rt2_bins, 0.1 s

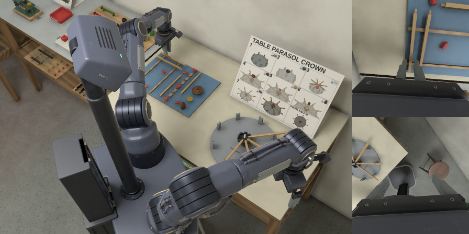R 404 -260 332, 0 0 -100, -15 -99 0, 110. L 349 725 60, 0 0 -100, -86 -52 0, 17. Base. Camera 3 -648 1364, 15 59 -80, 94 -34 -8

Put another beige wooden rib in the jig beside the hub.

0 128 128 128 128 128 128 0 128 128 124 128 128 128 216 128 128 128
